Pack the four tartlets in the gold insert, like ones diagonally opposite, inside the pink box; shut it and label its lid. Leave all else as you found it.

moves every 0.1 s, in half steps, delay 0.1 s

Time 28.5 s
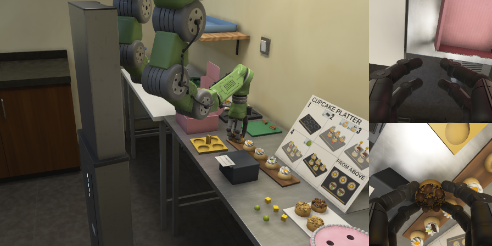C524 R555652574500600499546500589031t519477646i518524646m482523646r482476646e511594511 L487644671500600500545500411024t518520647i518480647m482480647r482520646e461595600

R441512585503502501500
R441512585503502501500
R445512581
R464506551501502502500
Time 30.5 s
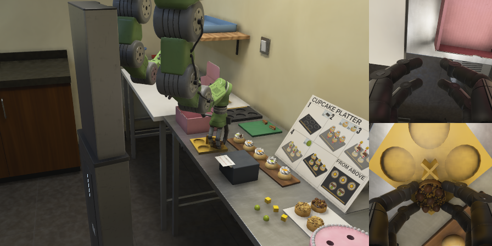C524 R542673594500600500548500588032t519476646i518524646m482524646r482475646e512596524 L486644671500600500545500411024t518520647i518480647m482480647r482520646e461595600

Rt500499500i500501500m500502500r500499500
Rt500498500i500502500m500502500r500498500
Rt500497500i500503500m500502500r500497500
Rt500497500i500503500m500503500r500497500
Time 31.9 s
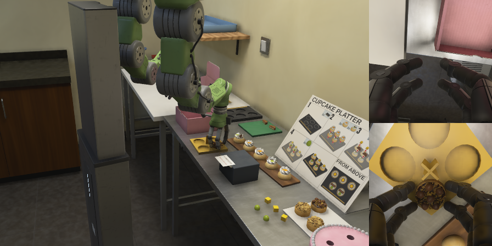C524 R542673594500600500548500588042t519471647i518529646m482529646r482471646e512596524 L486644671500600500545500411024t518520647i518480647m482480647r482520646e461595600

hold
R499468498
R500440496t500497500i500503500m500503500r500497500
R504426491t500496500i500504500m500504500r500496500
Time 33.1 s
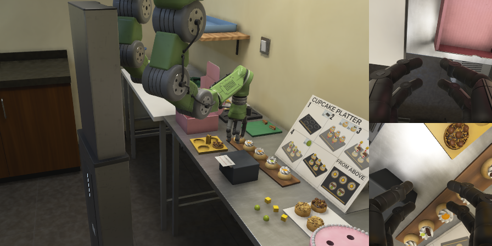C524 R561652566500600501539499592050t519467647i518533646m482533646r482467646e511593507 L487644671500600500545500411024t518520647i518480647m482480647r482520646e461595600

R566484402497490499500
R566488402499490498500
R566490402499490498500
R566494402497492499500
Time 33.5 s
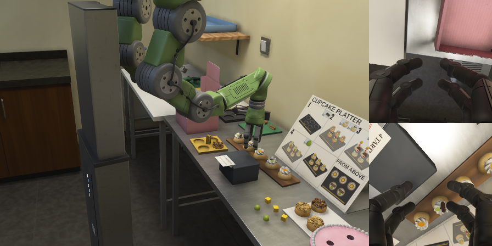C524 R576649545500600501532499595050t519467647i518533646m482533646r482467646e512594502 L486644671500600500545500411024t518520647i518480647m482480647r482520646e461595600

R566496402497492499500
R567498404499490498500
R567502404499490498500
R566506402499492498500
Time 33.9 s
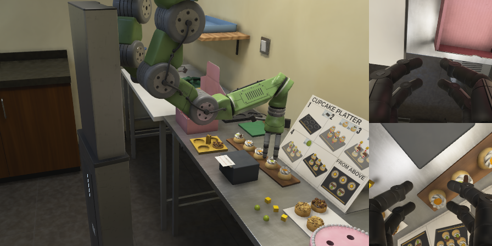C524 R588649528500600501527499596050t519467647i518533646m482533646r482467646e517594500 L487644671500600500545500411024t518520647i518480647m482480647r482520646e461595600

R566510402497492499500
R566512402497490499500
R566514402499490498500
R566514402499490498500
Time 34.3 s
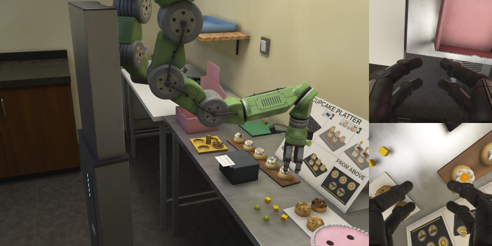C524 R602652508499600501520499598050t519467647i518533646m482533646r482467646e526594497 L487644671500600500545500411024t518520647i518480647m482480647r482520646e461595600

R566514402499492498500
R566512402498492496500
R562512408498492496500
R541508440499494498500
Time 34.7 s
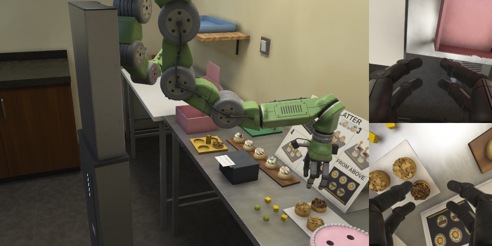C524 R615655489499600501515499599050t519467647i518533646m482533646r482467646e538592492 L487644671500600500545500411024t518520647i518480647m482480647r482520646e461595600

R514502475
R500498496
hold
R498504501
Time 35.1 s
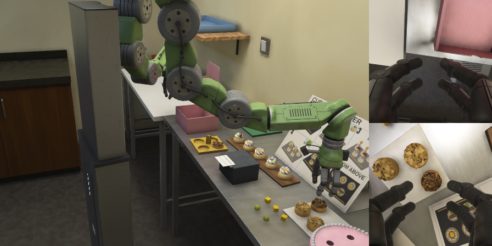C524 R617655486500600501513499599050t519467647i518533646m482533646r482467646e540591490 L487644671500600500545500411024t518520647i518480647m482480647r482520646e461595600

R498532501
R498562501
R500564500
R499550498499500498500
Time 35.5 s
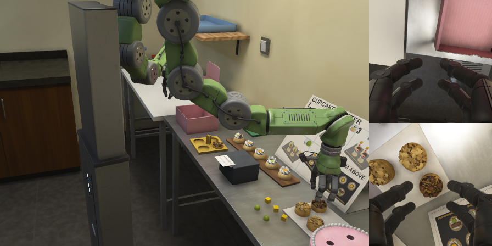C524 R617665486499600501513500599050t519467647i518533646m482533646r482467646e541593490 L487644671500600500545500411024t518520647i518480647m482480647r482520646e461595600

R499540498
R496538500
R497522499
hold
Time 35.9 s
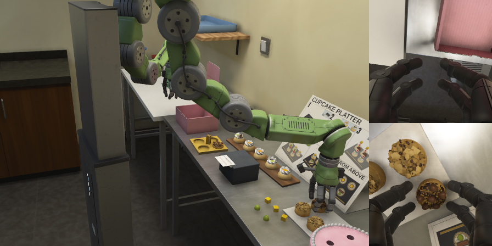C524 R617672486500600500513500599050t519467647i518533646m482533646r482467646e542595490 L487644671500600500545500411024t518520647i518480647m482480647r482520646e461595600

hold
R498500501t500503500i500498500m500498500r500502500
Rt500505500i500495500m500495500r500505500
Rt500505500
Rt500505500i500496500m500495500r500504500
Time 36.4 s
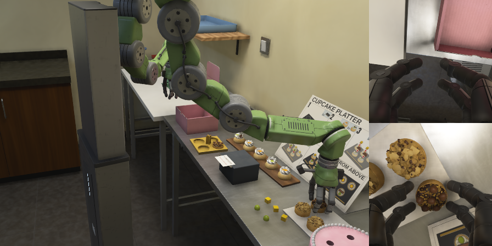C524 R617673486500600500513500599044t519470647i518530646m482531646r482470646e542595491 L487644671500600500545500411024t518520647i518480647m482480647r482520646e461595600

Rt500505500i500496500m500495500r500505500
Rt500505500i500496500m500495500
Rt499500500i500496500m500501500r500504500
Rt500502500i500499500m500498500r500501500
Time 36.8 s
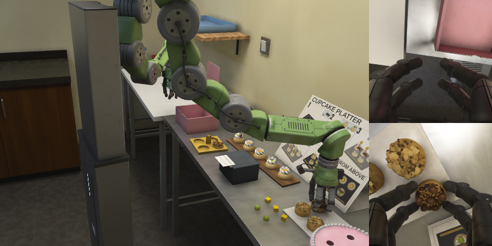C524 R617673486500600500513500599035t519475647i518526647m482527647r482474647e542595491 L487644671500600500545500411024t518520647i518480647m482480647r482520646e461595600

Rt500505498i500494498m500493498r500506498
Rt500509497i500489497m500487496r500511497
Rt500510497i500487496m500485496r500513496
hold
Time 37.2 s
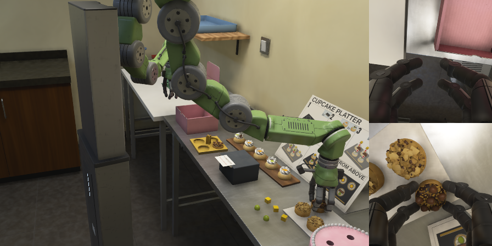C524 R617673486500600500513500599032t519476646i518525646m482526646r482475646e542595491 L487644671500600500545500411024t518520647i518480647m482480647r482520646e461595600

Ri500489497m500487497
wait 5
R498498501
hold
hold
hold
R497468499
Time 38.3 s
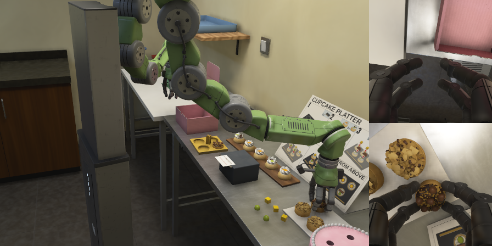C524 R617673486500600500513500599030t519478646i518524646m482524646r482476646e542595491 L487644671500600500545500411024t518520647i518480647m482480647r482520646e461595600

R497440499
R496426502
R490432507
R477444526501502502500
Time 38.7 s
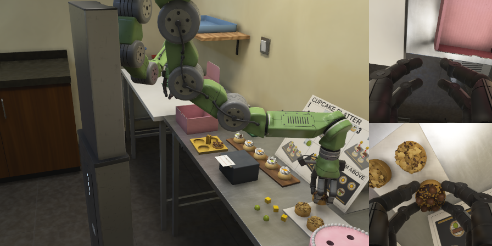C524 R617662487501600500513500599030t519478646i518524646m482524646r482476646e539593491 L487644671500600500545500411024t518520647i518480647m482480647r482520646e461595600

R463458545501504502500
R445472563501506502500
R437480574500506500500
R434486580500506500500
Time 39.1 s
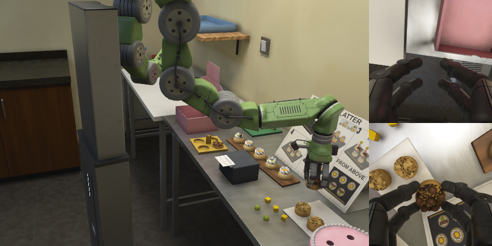C524 R609654496501600500516500599030t519478646i518524646m482524646r482476646e530594495 L487644671500600500545500411024t518520647i518480647m482480647r482520646e461595600

R433486578501508502500
R435486578501508502500
R435488578501508502500
R436488579501506502500
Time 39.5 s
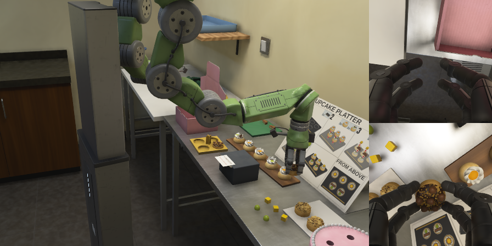C524 R596651513501600500521500598030t519478646i518524646m482524646r482476646e518594498 L486644671500600500545500411024t518520647i518480647m482480647r482520646e461595600

R435488578501506502500
R433490578501506502500
R433492578501508502500
R436494579503508501500
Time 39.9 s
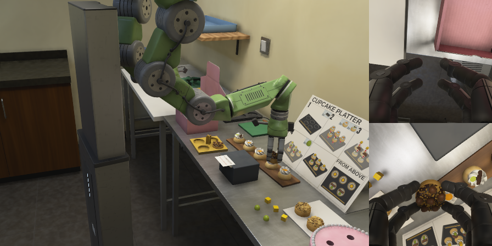C524 R583649529501600499526501597030t519478646i518524646m482524646r482476646e511593499 L487644671500600500545500411024t518520647i518480647m482480647r482520646e461595600

R435494578503508501500
R435496578501506502500
R435498578501506502500
R433502578501508502500
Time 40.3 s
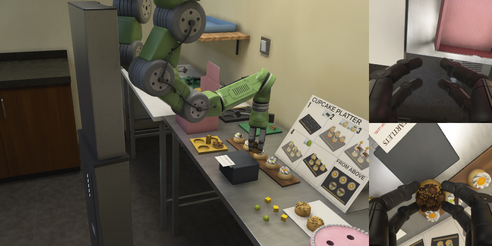C524 R570648545501600499530501595030t519478646i518524646m482524646r482476646e507591500 L486644671500600500545500411024t518520647i518480647m482480647r482520646e461595600

R433502578503508501500
R435504578503508501500
R436504579503506501500
R435506578501506502500
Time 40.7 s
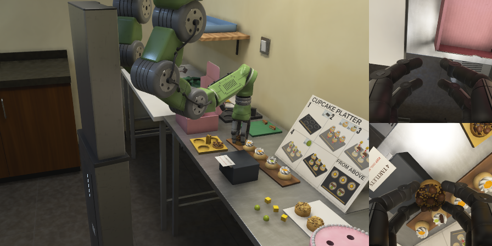C524 R557649561501600500536500593030t519478646i518524646m482524646r482476646e507590503 L487644671500600500545500411024t518520647i518480647m482480647r482520646e461595600

R435508578501506502500
R435510578503508501500
R435512578503508501500
R435512578503508501500
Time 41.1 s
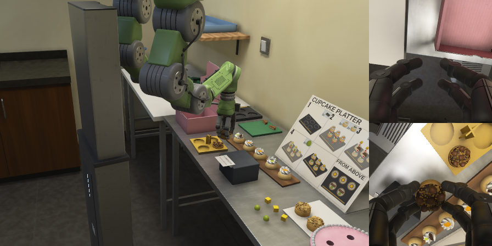C524 R544651577501600499540500592030t519478646i518524646m482524646r482476646e508589510 L487644671500600500545500411024t518520647i518480647m482480647r482520646e461595600

R435512578501506502500
R435512578501506502500
R435512578503506501500
R435510578503508501500
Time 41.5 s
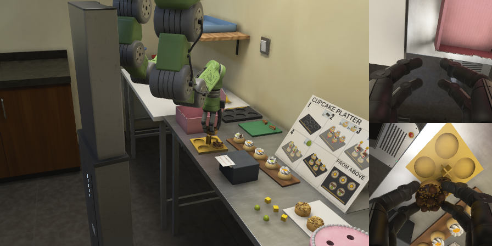C524 R529654596500600499545501589030t519478646i518524646m482524646r482476646e507587522 L486644671500600500545500411024t518520647i518480647m482480647r482520646e461595600

R438510571503508501500
R461506546
hold
R497498499
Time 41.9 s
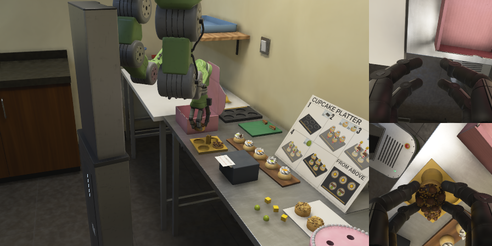C524 R521656606500600499548500588030t519478646i518524646m482524646r482476646e506585530 L486644672500600500545500411024t518520647i518480647m482480647r482520646e461595600

hold
hold
hold
hold
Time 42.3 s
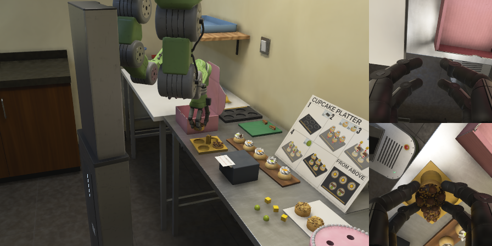C524 R521656606500600500548500588030t519478646i518524646m482524646r482476646e506585530 L487644671500600500545500411024t518520647i518480647m482480647r482520646e461595600

R501500497
hold
hold
hold
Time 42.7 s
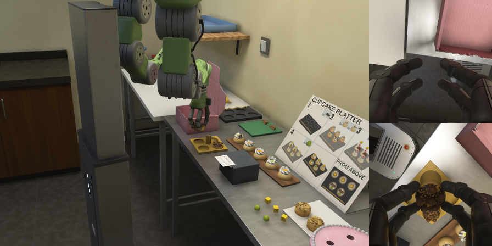C524 R521656606500600500548500588030t519478646i518524646m482524646r482476646e506586530 L486644672500600500545500411024t518520647i518480647m482480647r482520646e461595600

R498524496
R498548496
R498558496
R499548498
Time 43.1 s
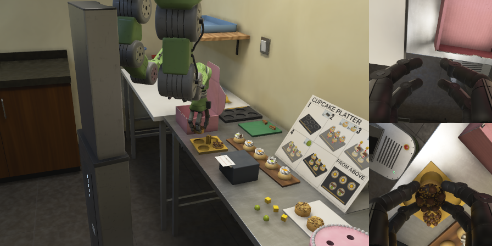C524 R521662605500600500548500588030t519478646i518524646m482524646r482476646e506588531 L486644671500600500545500411024t518520647i518480647m482480647r482520646e461595600

R501538497
R499530498
R498526496
R498522496t499505498i500492498m500490497r500509497
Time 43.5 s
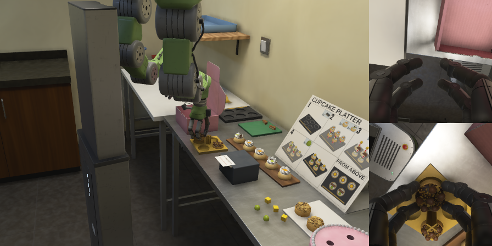C524 R521671605500600500548500588030t519478646i518524646m482524646r482476646e507590532 L487644671500600500545500411024t518520647i518480647m482480647r482520646e461595600

R499512498t500502499i500497499m500497499r500503499
Rt500499500i500501500m500501500r500499500
Rt500499500m500501500r500499500
Rt500498500i500502500m500502500r500498500
